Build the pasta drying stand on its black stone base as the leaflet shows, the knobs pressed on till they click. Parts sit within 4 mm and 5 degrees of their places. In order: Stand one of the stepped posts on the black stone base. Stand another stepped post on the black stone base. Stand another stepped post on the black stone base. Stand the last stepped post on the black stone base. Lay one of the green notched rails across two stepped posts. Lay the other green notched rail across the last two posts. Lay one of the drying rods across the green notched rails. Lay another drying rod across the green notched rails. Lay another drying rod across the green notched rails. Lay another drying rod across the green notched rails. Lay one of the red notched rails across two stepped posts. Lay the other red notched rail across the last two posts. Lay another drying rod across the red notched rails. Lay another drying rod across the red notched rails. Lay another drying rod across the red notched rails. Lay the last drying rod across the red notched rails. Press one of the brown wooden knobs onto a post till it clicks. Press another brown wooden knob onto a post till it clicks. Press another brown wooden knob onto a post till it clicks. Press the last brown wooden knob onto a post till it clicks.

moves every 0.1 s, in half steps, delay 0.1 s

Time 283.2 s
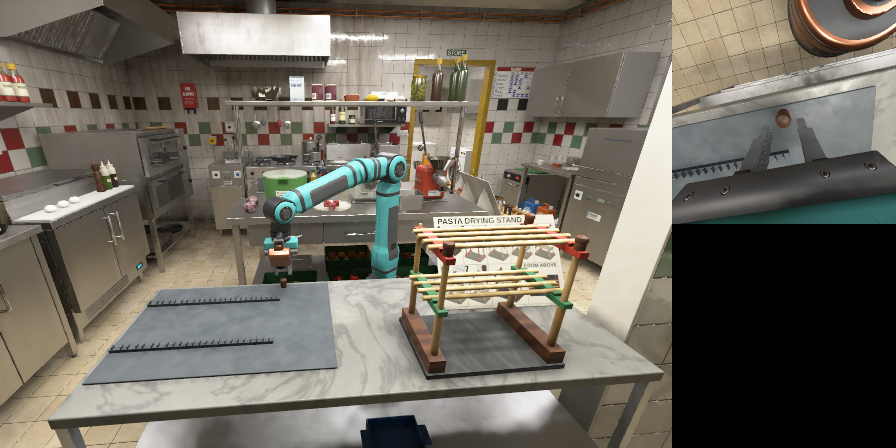C520 R454634487500600500599500511035

hold
R500506502
R500518502
R500538502
R500554500
R500554500502500500500
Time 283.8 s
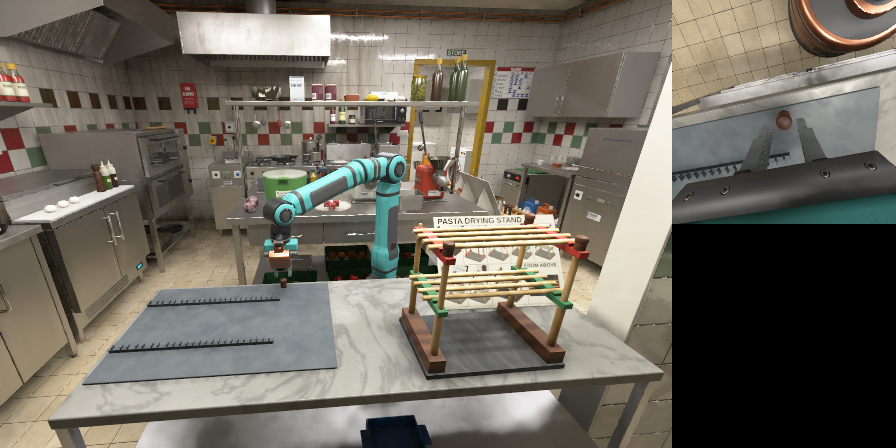C520 R453636487500600500599500511035

R500544500
R502526502
hold
hold
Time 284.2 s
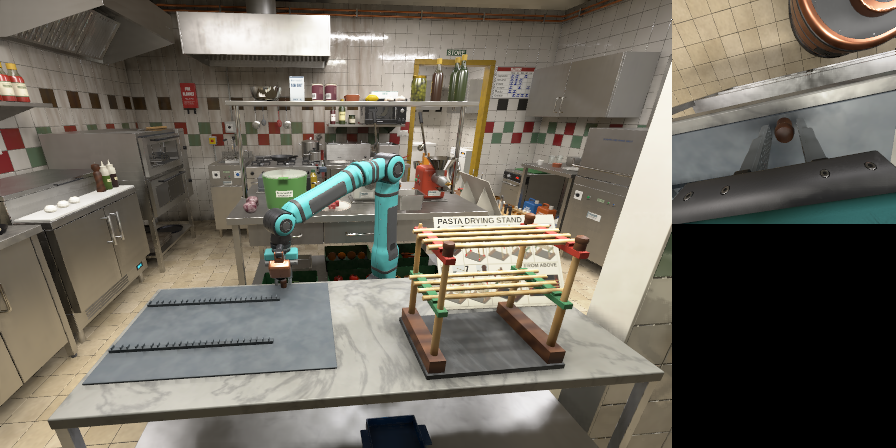C520 R453645486500600501599500511035

hold
R500498502498500500481
hold
hold
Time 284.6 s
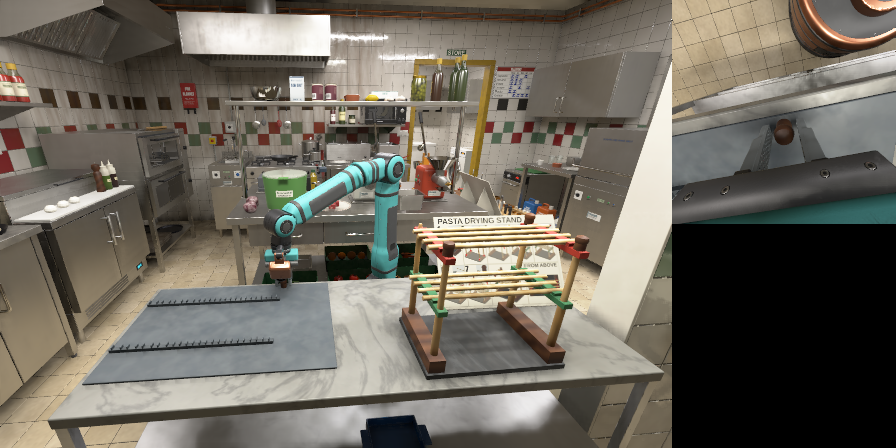C520 R453645486500600500599500511025

R502498502500500500500
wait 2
R502484502
R502468502
R502440502
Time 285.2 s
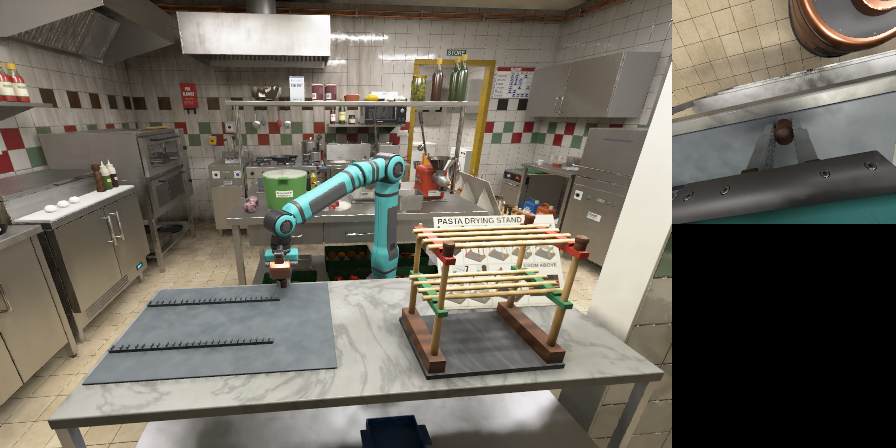C520 R453645486500600500599500511024

R508418499
R530402487
R555396474
R579394462
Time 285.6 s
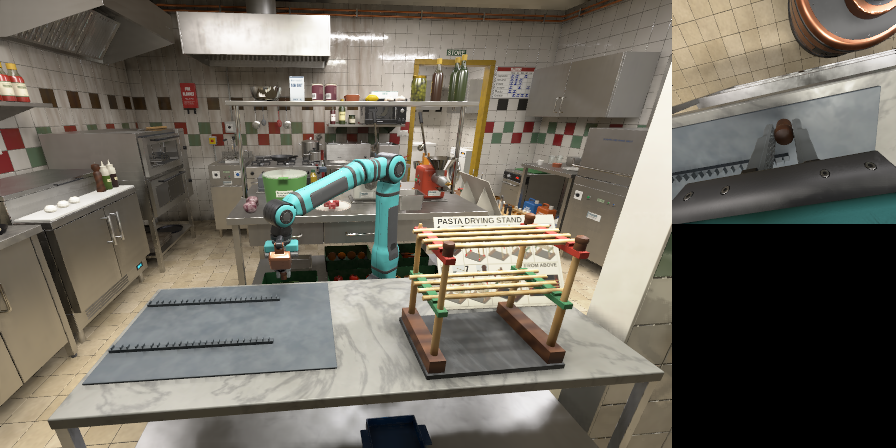C520 R454634486500600500599500511024

R591396458
R598398454
R600402453
R602404453
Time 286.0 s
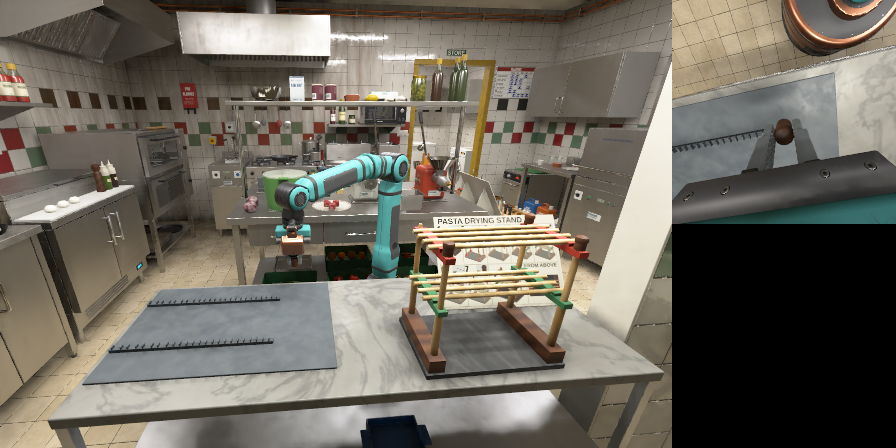C520 R469617479499600501599500511024

R604404453
R606404451
R606406449
R606408449
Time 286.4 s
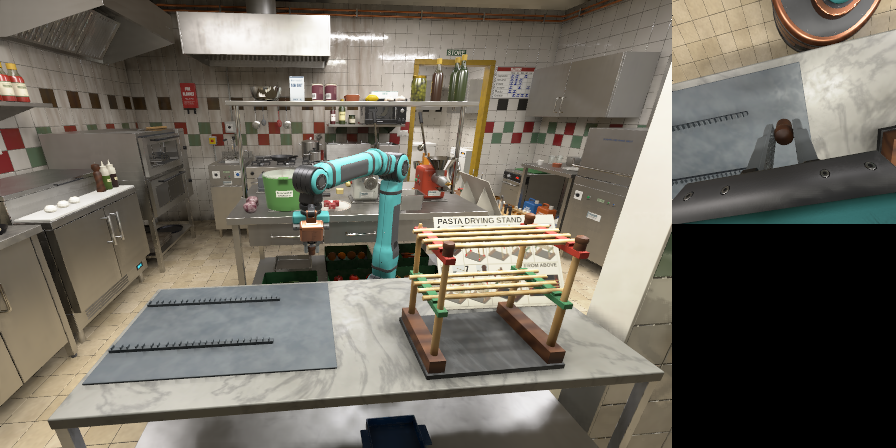C520 R485602471499600500599501511024

R606410449
R606410449
R608410450
R608412448
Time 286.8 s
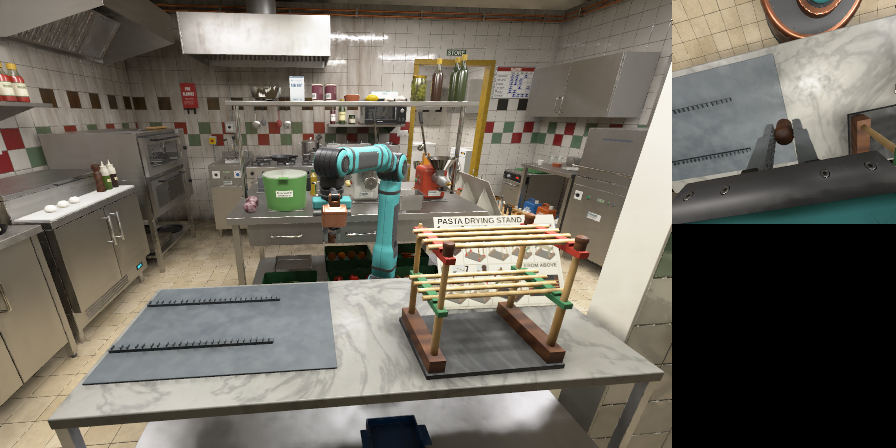C520 R499590463499600500599501511024

R608414448
R611416446
R611418446
R613420446
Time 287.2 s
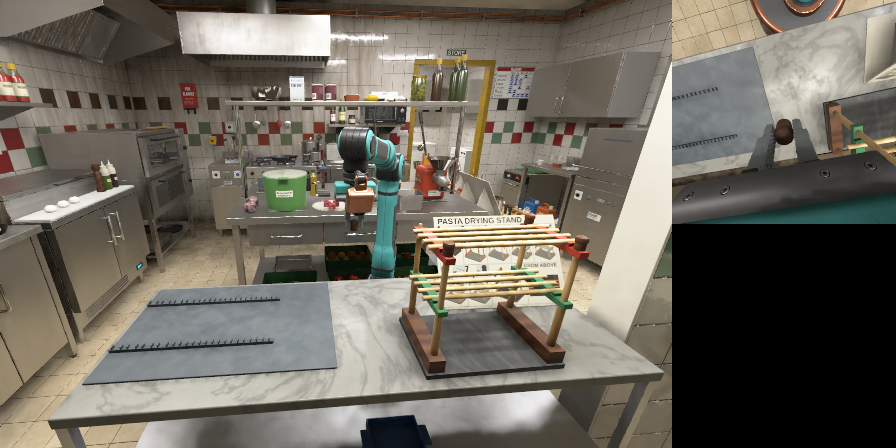C520 R516577455499600500599501511024

R615424444
R619430443
R621440441
R619452443
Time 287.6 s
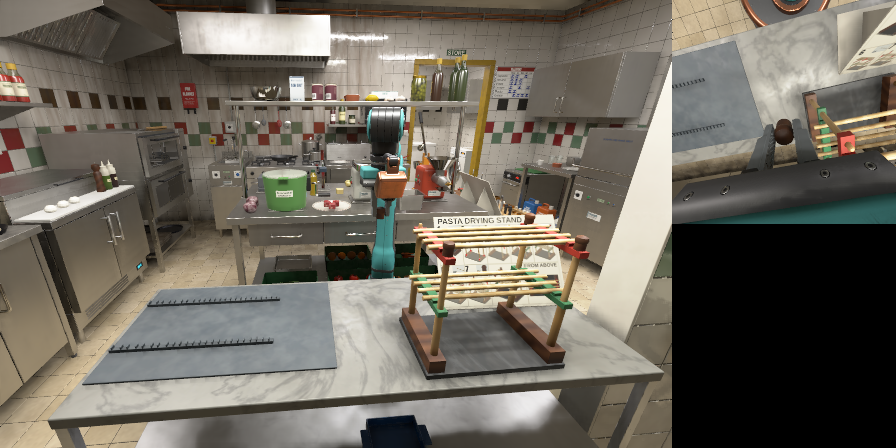C520 R535564445499600500599501511024

R613466446
R591480458
R568490471
R540496486
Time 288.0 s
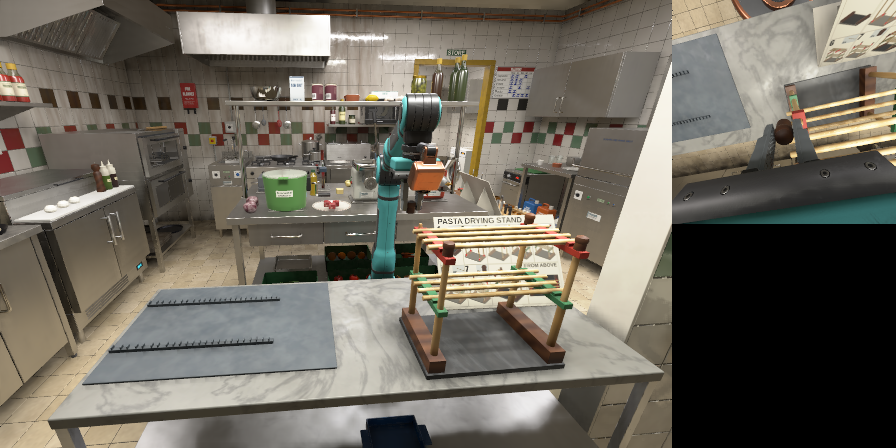C520 R551559437499600500599500511024

hold
hold
hold
hold
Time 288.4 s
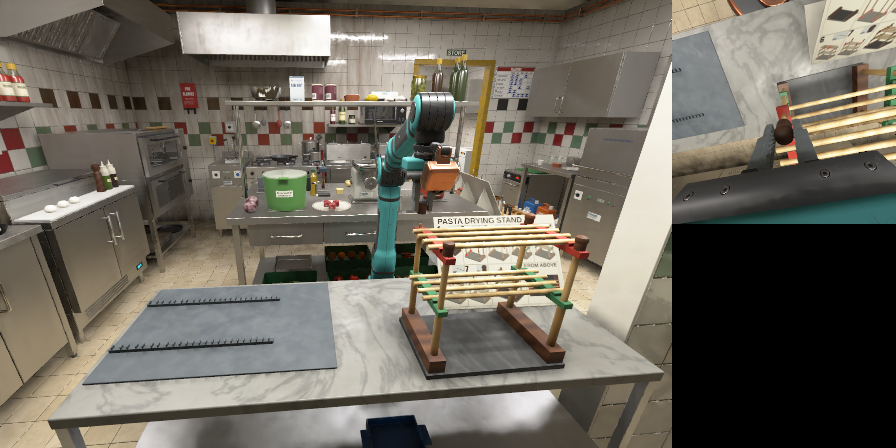C520 R555559435500600500599500511024

R500506500
R500516498
R500526498
R502528500
R502526502
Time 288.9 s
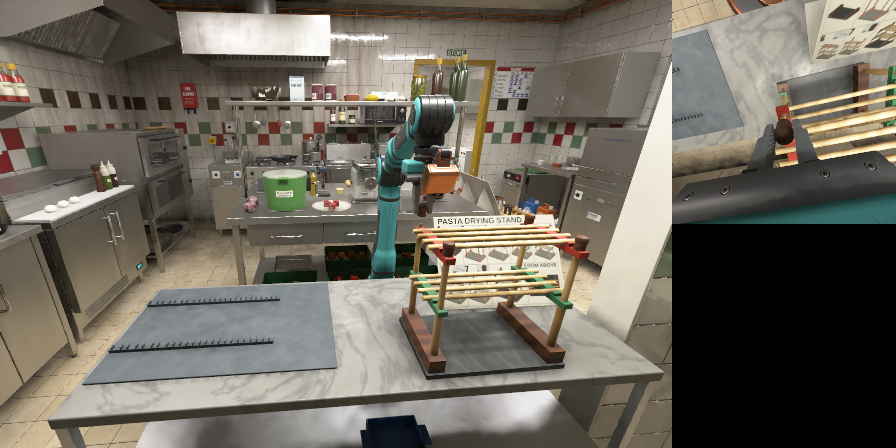C520 R555561434500600500599500511024

R502522502
R500520502
R500520502
R500520504
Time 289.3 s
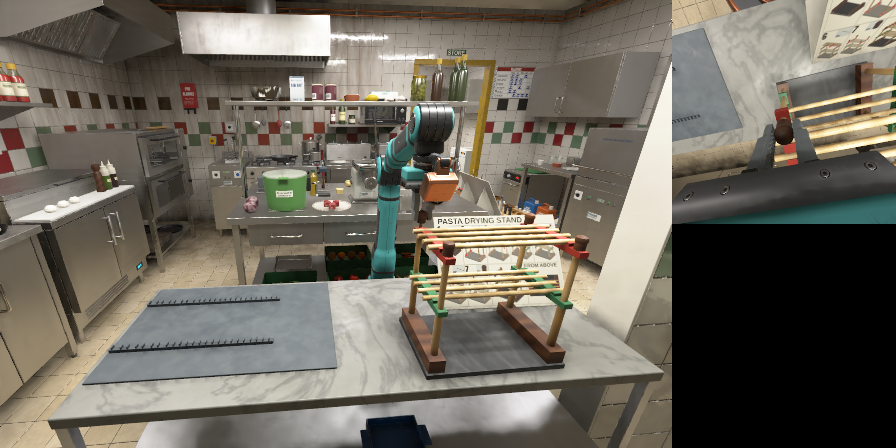C520 R555565434500600500599500511024

R502520504
R502522504
R502520502
hold
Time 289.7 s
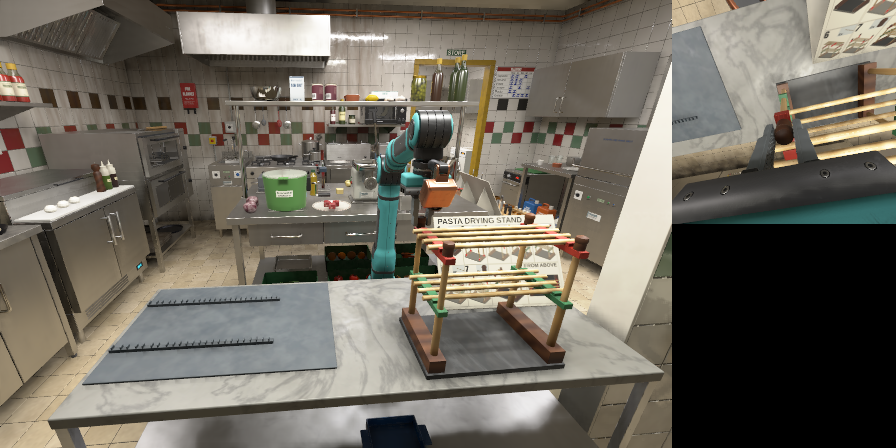C520 R555569434500600500599500511024

hold
hold
R500506500
R500500502
R500494502
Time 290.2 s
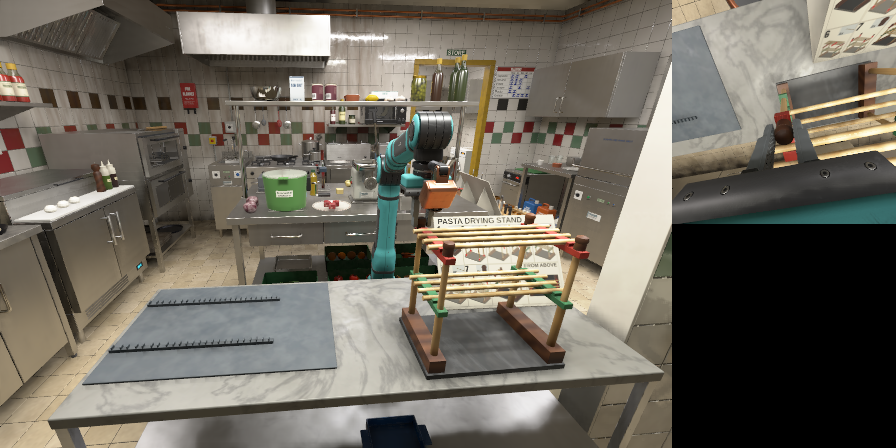C520 R555569434500600500599500511024

R500490502
R502488504
R502490504500500500500
R502492504
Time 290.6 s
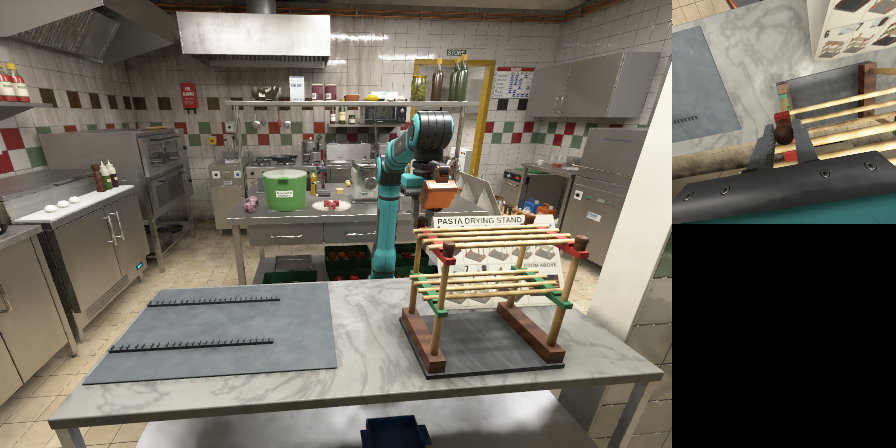C520 R555568434500600500599500511024

hold
hold
R500500504
R500504504500500500511
hold
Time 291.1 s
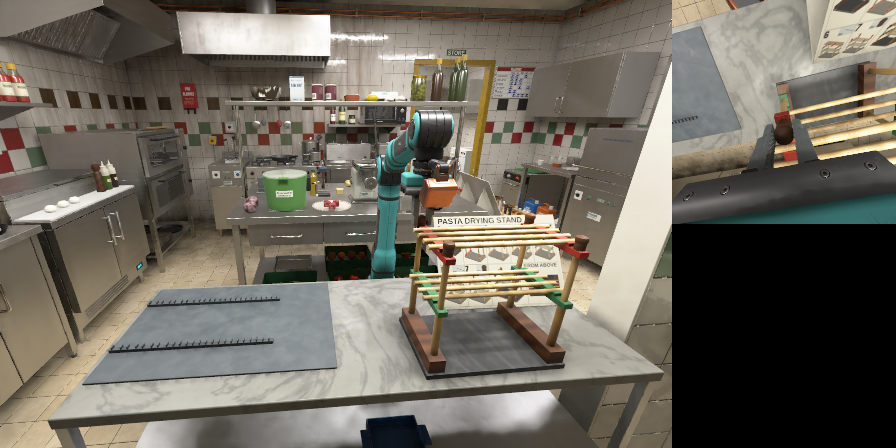C520 R555568434500600500599500511024

R502502502
R502500502
hold
hold
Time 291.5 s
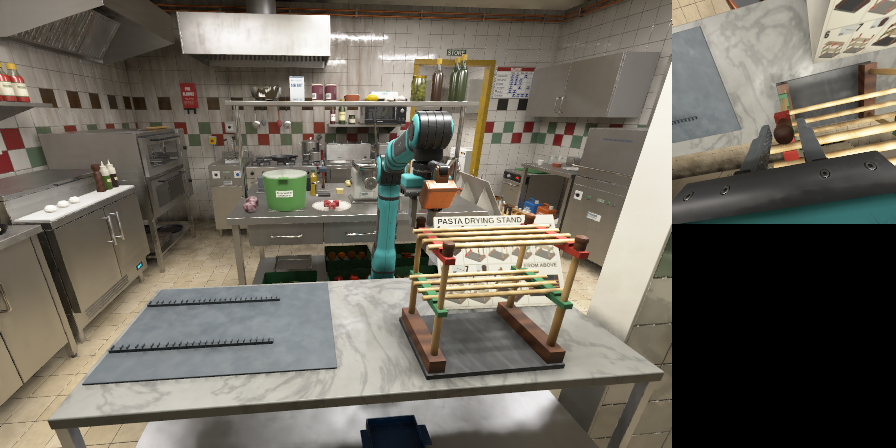C520 R555569434500600501599500511035

R500484504
R500468504
R498438504
R491414505496500502500
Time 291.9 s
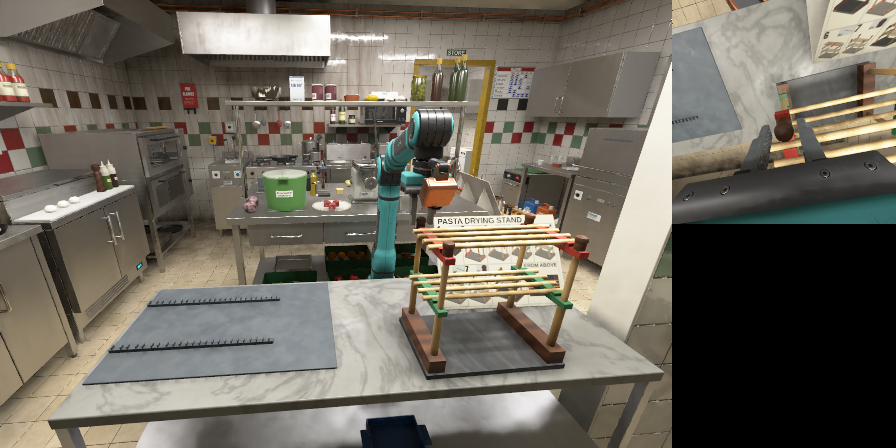C520 R555566434500600500599500511035

R473402507486500500500
R452404513478500502500
R446422514476500501500
R452444515480500502500
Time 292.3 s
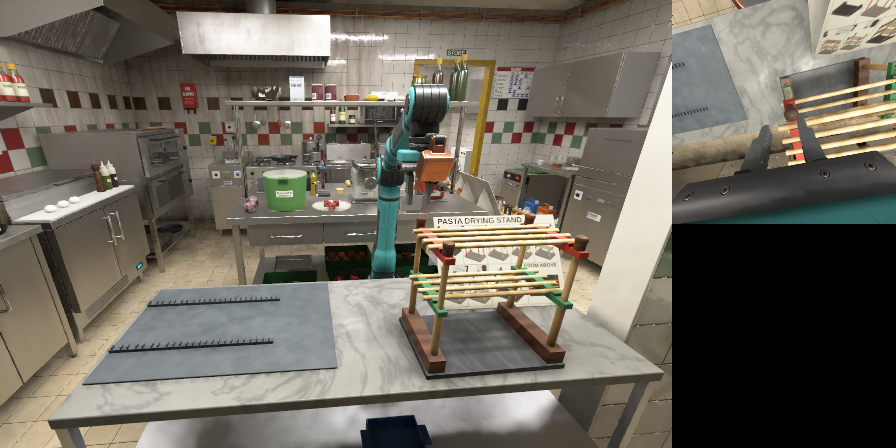C520 R550551435500600492599501511035

R471470509
hold
hold
hold
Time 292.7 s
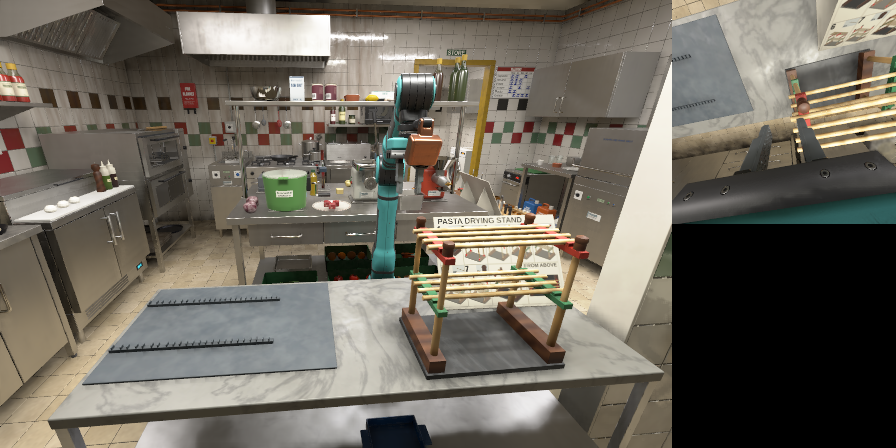C520 R546548436499599487599502511035

hold
hold
hold
hold
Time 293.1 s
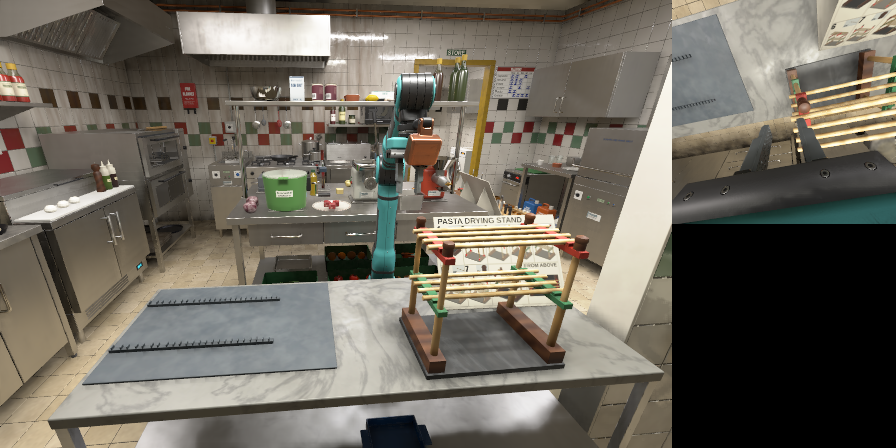C520 R546547436499599487599502511035

hold
hold
hold
hold
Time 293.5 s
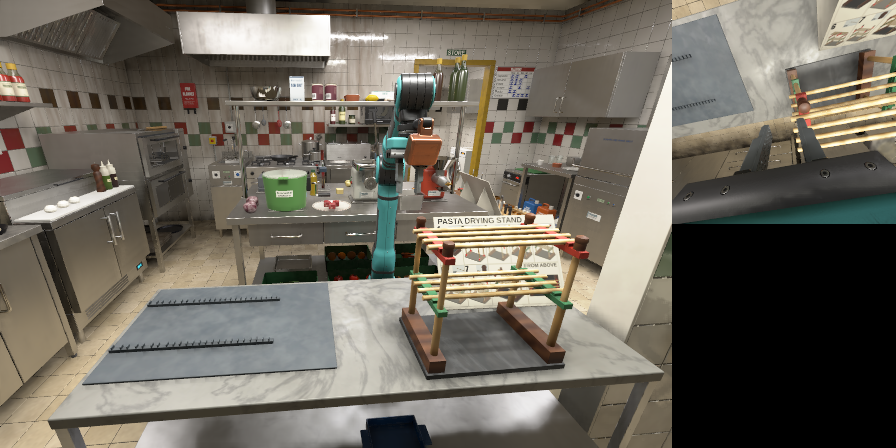C520 R546547436499599487599502511035

done
